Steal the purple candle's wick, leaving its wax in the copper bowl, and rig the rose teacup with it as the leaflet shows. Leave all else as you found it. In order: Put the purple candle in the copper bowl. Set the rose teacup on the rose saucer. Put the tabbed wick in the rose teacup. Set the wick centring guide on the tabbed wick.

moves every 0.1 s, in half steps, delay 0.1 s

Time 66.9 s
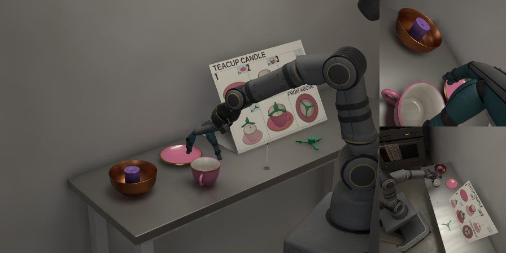C523 R507702662500600500412500547081t513489603i518588604m503590605e591622616

Rt500494498i500508497m500504498
Rt498487494i500515492m500511494
Rt500484489i500518488m500517489
Rt500486489i500516487m500516488
Rt500491491i500509491m500511491
Ri500505495
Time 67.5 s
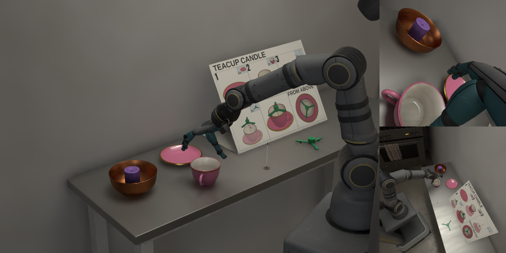C523 R507702662500600500412500547081t512473594i518605595m503605596e591622616

Rt500498498
Rt501499499
R501510502t501505504i500495504m500494505
R502526499t501510508i500489508m500488509
R502544499t500508508i500498502m500499501
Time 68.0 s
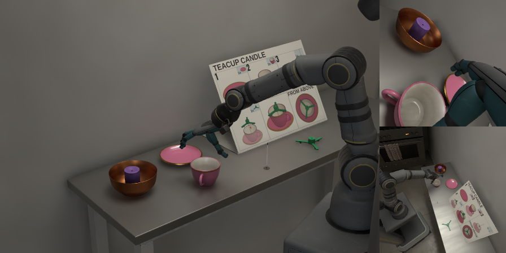C523 R507703662500600500412500547081t513471591i518607592m503608594e591622616

R500552500t500503502i500499501m500500499
R501544502t500498498i500497502m500496503
R501526502t500499499m500495504
Rt500501501i500495504m500495504
Rt500503502m500497502
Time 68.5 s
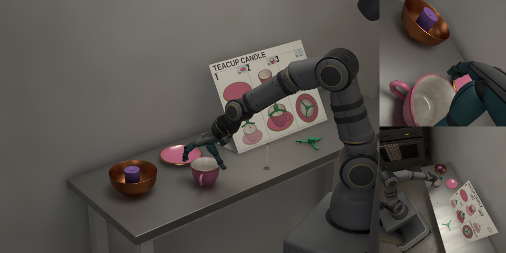C523 R507711662500600500412500547081t513476595i517600597m503601599e587623617

Rt500503502
Rt500503502i500498501
Rt500505502i500494503m500496501
R498502501t500502501i500494504m500495503
Rt500507504i500490505m500490505
Rt500509505i500487504m500489504
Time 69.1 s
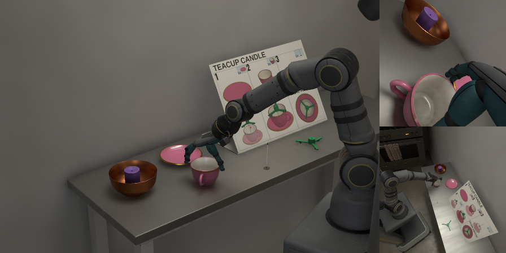C523 R507712662500600500412500547081t513482599i517595601m503596601e587623617

R501500502t500509504i500487502m500488502
Rt500497498i500493501m500489501
Ri500498501
Rt500516505i500492502m500499501
R501484502t500531507i500486502m500498500
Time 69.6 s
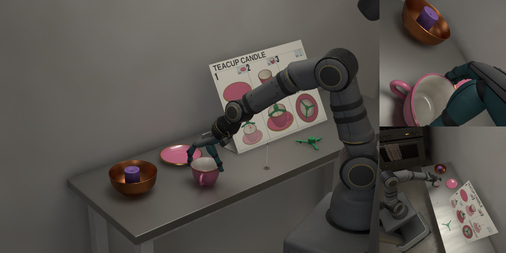C523 R507712662500600499412501547081t513483600i517582605m503581605e587623617

R500460504t501538506i500480501m500495500
R489442524t501534505m500492500
R476438561i499477501m500490500
R460452594
R450476616
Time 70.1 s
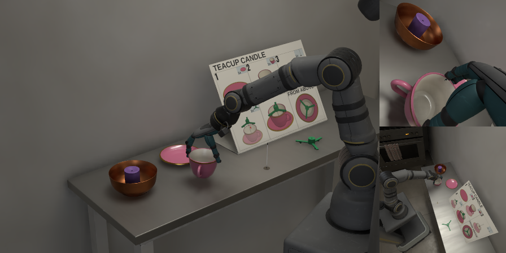C523 R505704666500600499412500547081t512488603i518583605m503583605e588623617

R445494624
R446504626501500502500
R451506617
R458506599
R470504572
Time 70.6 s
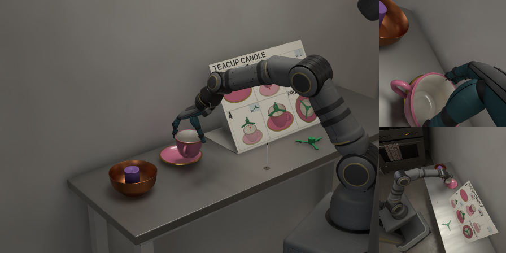C523 R494702691501600499412501547081t512488603i518582605m503583605e572632630

R484502539
R494498516
Rt502532504
R500498500503500501500
hold
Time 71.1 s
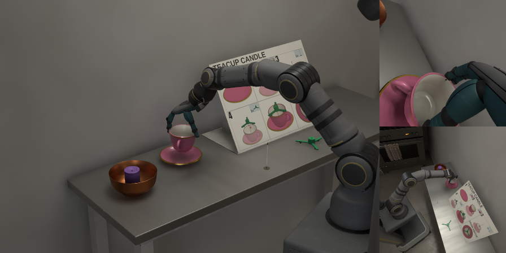C523 R490702700500600499412500547081t512488603i518582605m503583605e568638636

hold
hold
R491514500
R483530496
R485540496
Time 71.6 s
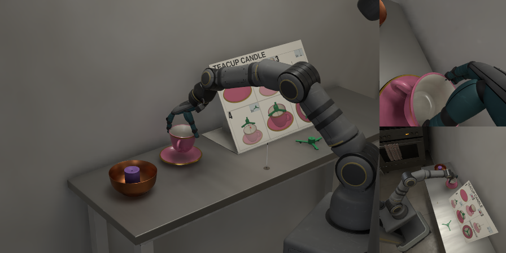C523 R490703700500600501412500547081t513488603i518582605m503583605e568638635

R492536497
R500522500
hold
hold
hold
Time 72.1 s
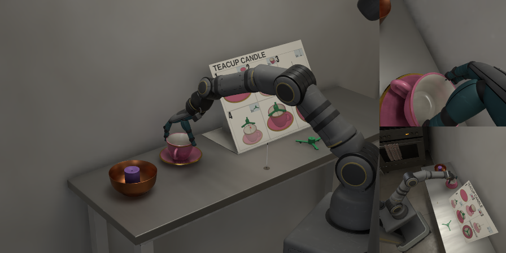C523 R488710700500600501412500547081t513488603i518582605m503583605e566640636

R501500502t502523504i498483501m501494500
R501502502t500508502i499494501m500498500
Rt500499500i500501500m500501500
R500498500m500502500
R500486500t500499499i501502500m500502500
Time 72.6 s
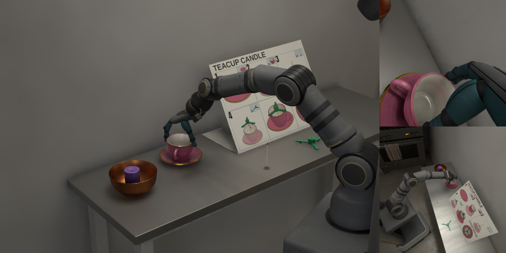C523 R488710700500600501412500547081t513486602i518584605m503584605e566640637

R500470500t500499499i500502500m500503500e498496490
R500450500t500494497i500506499m500507499
R502440499t500491494i500513493m500513494
R503452501t497489492i500515491m500514492
Rt497493495m500512493
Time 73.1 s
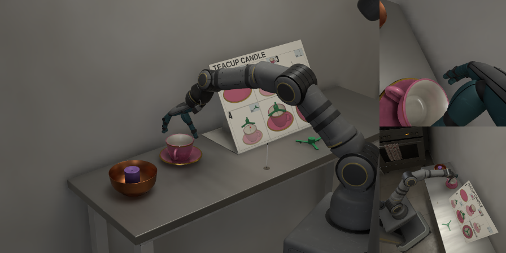C523 R488702700500600501412499547081t513479598i518594602m503594602e566639635

R501492502t500498498
Rt502501501
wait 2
Rt500502501i499498502m500494502
Rt500505504i497494505m500468502
Rt500510506i496490507m501443486
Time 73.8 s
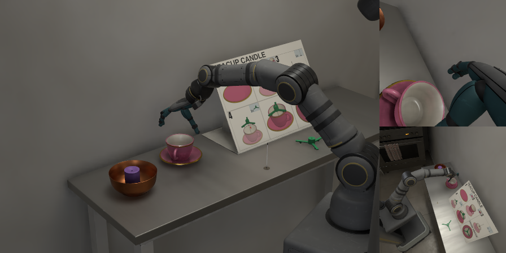C523 R488700700500600501412500547081t513476596i518602596m503602597e566638635

Rt501511506i496488506m502445468
Rt502509504m502466466
Rt501505503
Rt499503501
Rm500499496
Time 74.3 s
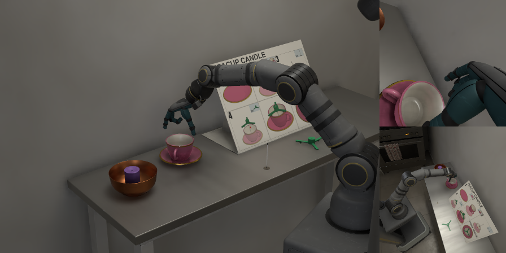C523 R488700700500600501412500547062t514488603i513589603m505537566e566638635

Rm500500498
hold
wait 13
R524498494t500504501i500494501
R550498489501502502500t500508501i499487496
R583498481502506504500t500511497i499483488
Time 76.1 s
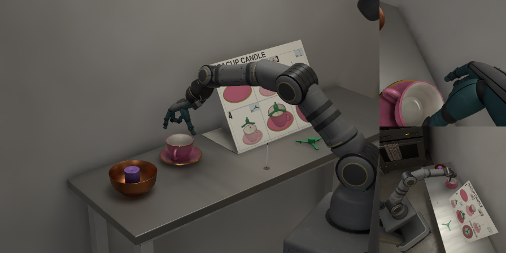C523 R489700700500600501412500547059t513490603i513588604m505537563e567638634

R606498474502510504500t500510494i500487488
R620500470502514506500i501490492
R626500469502516506500t501503493i502490497
R628500468502516506500i501490499
R628500468502516506500t499501488i501489500
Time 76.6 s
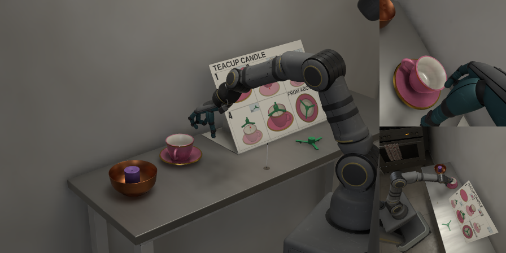C523 R510700694496600503416495553031t513507604i513565592m505537563e583626626

R628500468504516505500t500507492i501495500
R627502471504516505500t501510495i501495500
R627504471503514503500t501510497i500497500
R623508473502514504500t501510499i500497500
R607508475t501510500
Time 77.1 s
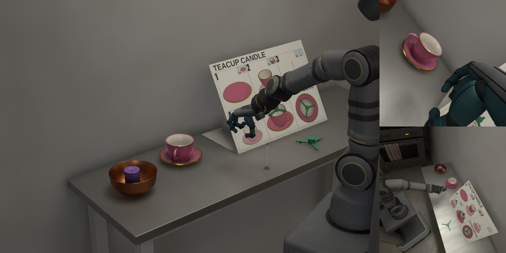C523 R537700687492599507423489562018t514515591i515554592m505537563e605620615

R583508481t500503500i500497499
R550504489500502500500t500502498i501493497m500500498
R525502498t500500499i500500499m500499500
Rt501503500i500502501m500500501
Rt500504500i500499500m500501500
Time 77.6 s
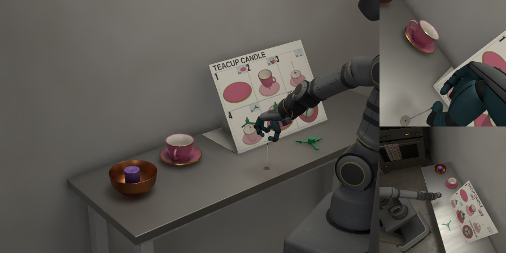C523 R554701683490599508426487566007t514523590i515549590m505536561e618621607

Rt500501501i500501501m500501500
R499502503t500502499i500498499
R502514506t500500501i499502501
R507526510
R508538509i500502501
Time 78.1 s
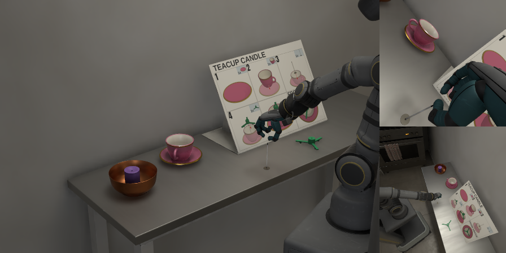C523 R554702683491599508426488566005t515526590i515551591m505537562e618621607

R505540507i500501500
R501530502
hold
Rt500500499
hold
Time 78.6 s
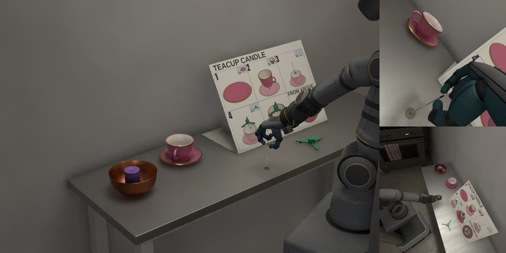C523 R555708684491599508426488566007t515526591i515553592m505537562e618621612

hold
Rt500505500i500495500
Rt500504500
Rt500504500i500495500
Rt500503500i501495500
Ri501495500
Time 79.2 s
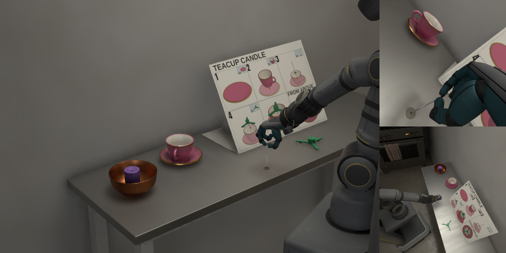C523 R555708684491599508426488566000t515530590i515548592m505537562e618621613

Rt500503500i501495499
Rt500503500
Rt500500499i500499499
Rt500501499i500498499m500499499
Rm500500497
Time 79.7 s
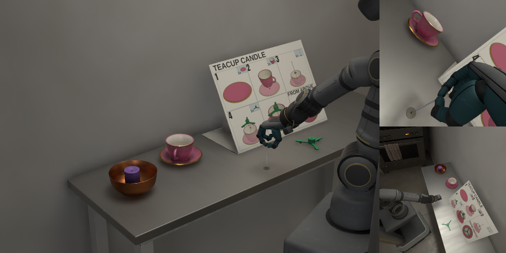C523 R555708684491599508426488566000t514531591i516544592m505537562e618621613

R498494501
R499482503t501502499m500500497
R499464503
R501444502
R501442502m500500499
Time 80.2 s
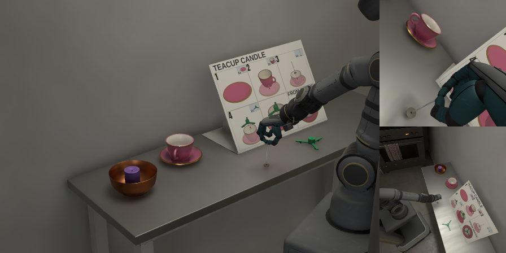C523 R555705684491599508426488566000t515532590i516543591m505537558e618621611

hold
hold
R498496501
hold
hold
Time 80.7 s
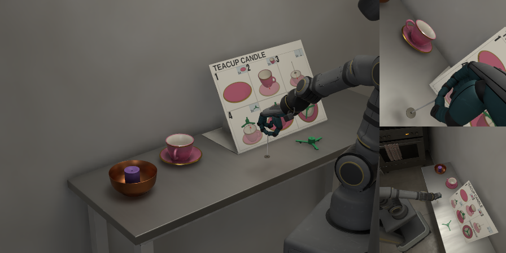C523 R555699684491599508426488566000t515532590i516543591m505537558e618621606

hold
R499478503
R494454502
R471432508500498500500
R441430515
R410448524499496498500
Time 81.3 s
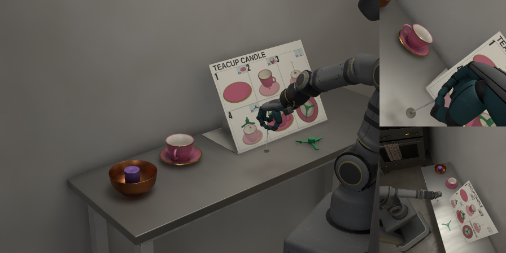C523 R554692685491599508426488566000t515532590i516543591m505537558e618622604

R389472526
R379492528500496500500
R376502530500496500500
R374504531501496502500
R374506531501496502500
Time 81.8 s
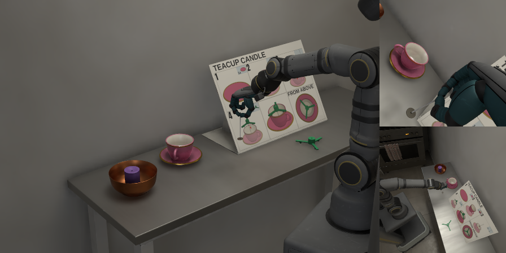C523 R532686690492599507424489564000t515532590i516543591m505537558e605620614

R374506531501496502500
R373506529
R376504530503496501500
R379504528503496501500
R396504526
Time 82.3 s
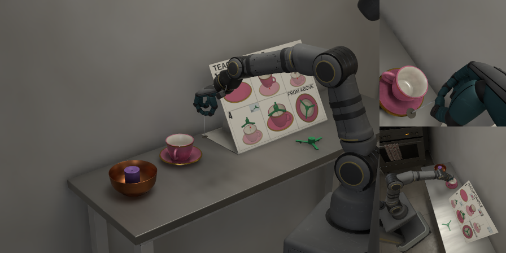C523 R505687697492599507422489562000t515532590i516543591m505537558e586625627

R417504521
R449502513
hold
hold
hold
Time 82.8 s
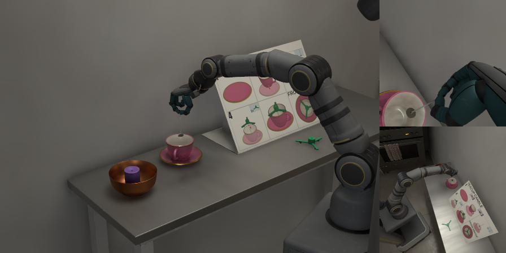C523 R489688701492599507421489561000t515532590i516543591m505537558e574632633

R500500500
R500504500
R497524503
R495550504
R495578504
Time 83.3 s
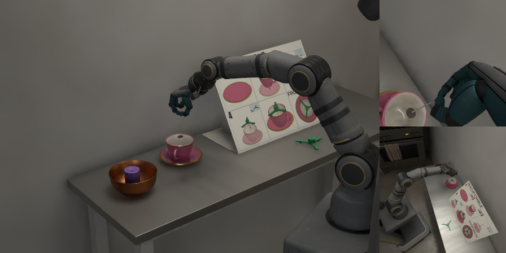C523 R488690701491599508421488561000t515532590i516543591m505537558e574632633

R496592502
R500580500
R500556500
R502528499
R501512502
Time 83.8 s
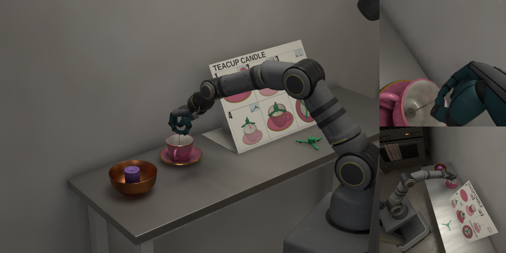C523 R488705701491599508421488561000t515532590i516543591m505537558e571636636

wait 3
Rt499501499
R500502500t500501500i500499500
Rt500499500i500501500
Rt501498500i500502500
Rt501497500i500502500
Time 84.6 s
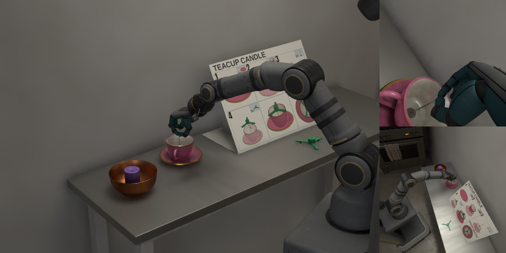C523 R488706701491599508421488561000t515531590i516544592m505537558e571636636

Rt500497500i499503500
Rt500494500i499508500m500500501
Rt499497500m500499503
hold
R501496502t500498501i500503500m500500503
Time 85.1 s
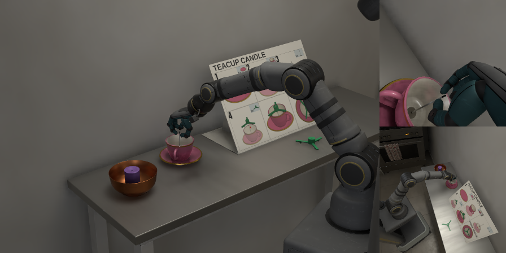C523 R488707701491599508421488561005t515526590i515552591m505536559e571636636

R501476502t499493501i499508500
R509454500500502500500t499487501i498513500m500501502
R539448494497514499500t498488501i498513500
R578456488496528500500t499491500
R609476485496538500500
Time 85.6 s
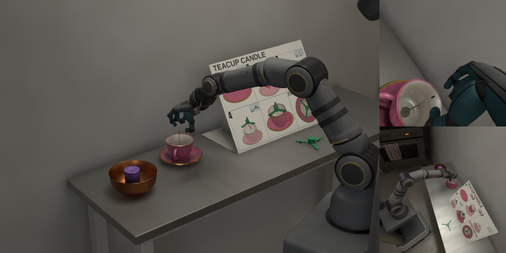C523 R491700701492599508424489564025t513514591i513566592m505537562e572634634

R624490483496544500500t499498499
R629500486495544498500t500500499
R630504489495544498500
R632506497495542498500
R632508504495540498500
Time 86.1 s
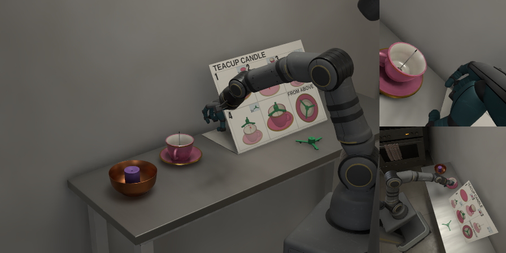C523 R517698697494600507447491584028t513511590i513568592m505537562e584624621

R631512511494540496500
R631516520494540496500
R627520528497540497500
R624522535497540497500
R622524541497540497500
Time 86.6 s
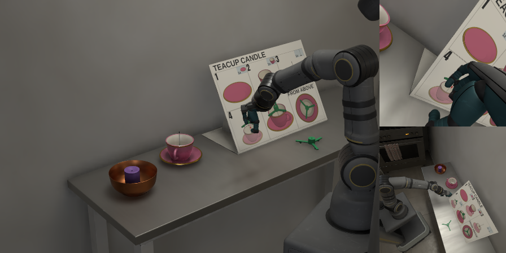C523 R545701700496600505474494596028t513512590i513568592m505537562e598621618

R620528546495542498500
R618530551495542498500
R615532555495544498500
R610532557497544497500
R608532558497544497500
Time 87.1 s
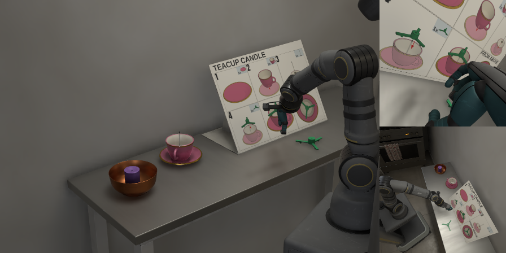C523 R571707710498600502505498600028t513512590i513568592m505537562e599621619

R608534558497540497500
R607534556497534499500
R594530551499524498500
R576524539499514498500
R546514526
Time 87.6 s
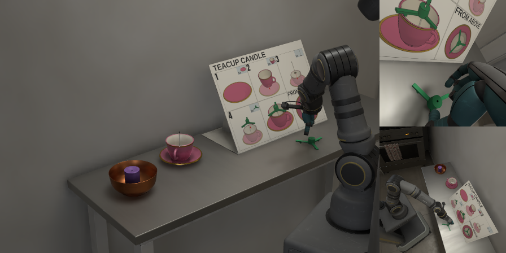C523 R593714721500600500530500595028t513512590i513568592m505537562e590624629

R523508512
hold
hold
hold
R496516500t500502500i500497500
R493532499t501504500i501495500
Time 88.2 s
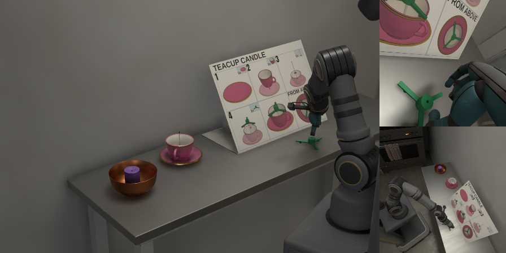C523 R598716723500600500531500595028t513512590i513568592m505537562e590626632

R493546499t501504500i501495500
R496546500t501504500i501495500
R498534501i500497500
Rt500502500
hold
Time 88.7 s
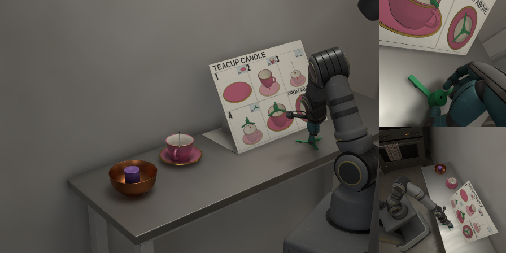C523 R597724723500600499531500595020t514516590i514561592m505537562e586628636

R500500500t499499500i500498500
Rt500502499i501496498m500500498
Rt500502500i500497500m500499500
Rt501504500i501496500
Rt500504501i500496501m500500501
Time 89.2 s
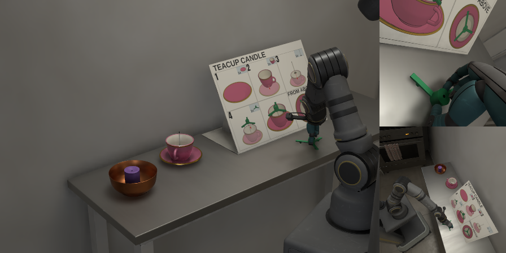C523 R597724723500600500531500595015t514519590i514557591m505536562e586628637

Rt501504500i501496500
R500500500i500495500
Rt500501500i500499500
Rt500501499i500498499m500500499
Rt500504498i501495497m500500497
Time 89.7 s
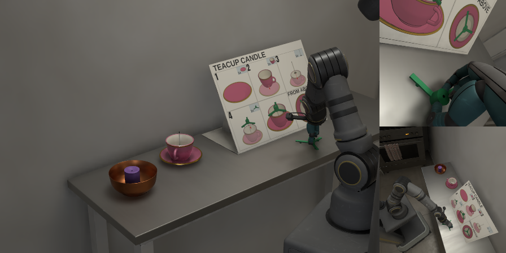C523 R597724723500600500531500595011t514522591i515554592m505537562e586628637

R500496500t500507497i501493496
R497476499500498500500t500506498i501494497m500500497
R489454494500494500500t500507497i501492497m500500497
R467444484500482500500
R444446472500468500500m500500497
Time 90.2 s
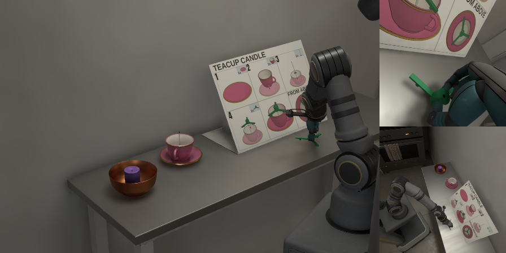C523 R596720723500600500529500596009t514523590i515553591m506537558e587627635

R428454464500460500500
R419460459500456500500
R416464456500456500500m500500498
R413464455500454500500
R410464454498454501500
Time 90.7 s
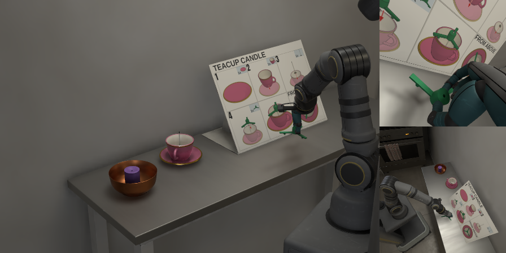C523 R580710715501600500500500600009t514524590i515553591m506537555e596622624

R406462454498454501500m500501498
R403462453498454501500
R401462452500456500500
R397462453500456500500
R395462454500456500500
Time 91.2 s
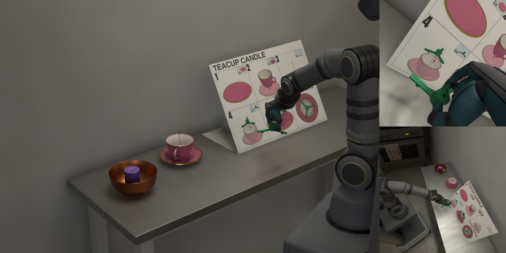C523 R560702705501600500467500594009t514524590i515553591m506538553e602620619

R393464459498454501500
R393466464499454503500
R393470470499454503500
R394474476499456503500
R393480485500456500500
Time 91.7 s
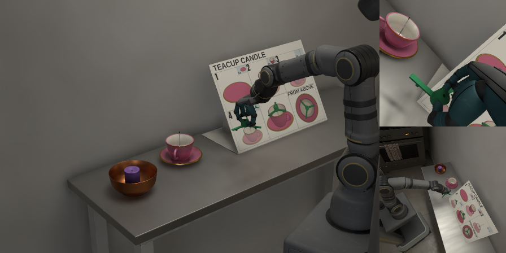C523 R537695697500600500437500578009t514524590i515553591m506538553e599621618

R396484493500456500500
R399490498500454500500
R403494503501454502500
R404500509499454503500
R403504514499456503500
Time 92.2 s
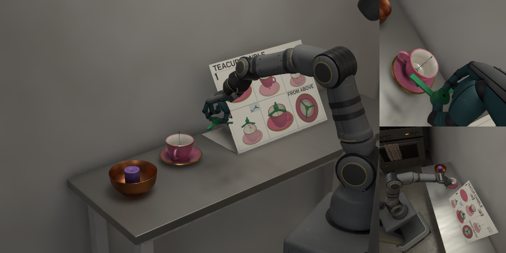C523 R515692696501600500415501553009t514524590i515553591m506538552e587624625

R397514519501458502500
R391522521501462502500
R402526521501472502500
R421526519501484502500
R453516512
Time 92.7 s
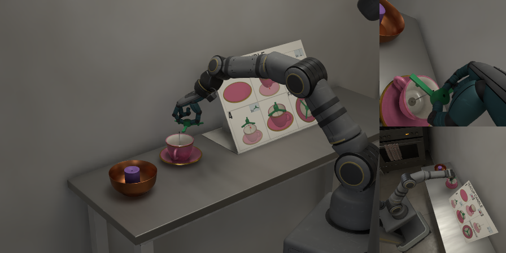C523 R493696699500600500404500527009t514524590i515553591m506538552e572635637

R476508506500498500500
hold
hold
R503500501501500502500
hold
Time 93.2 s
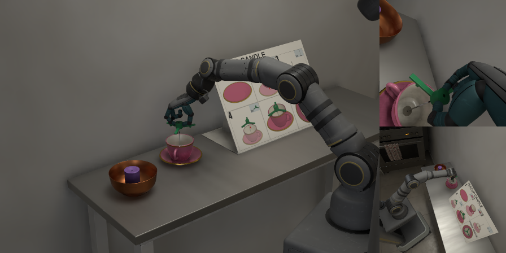C523 R488698700500600500403500526009t514524590i515553591m506538552e568641641

hold
hold
R499508503
R497518503
R499528503
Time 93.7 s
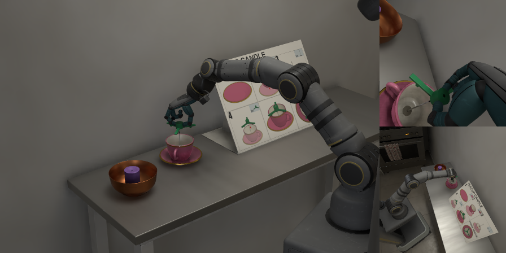C523 R488698700500600500403500525009t514524590i515553591m506538552e568640640

R499530503
R501530502
R503530501
R503530501
R503528501
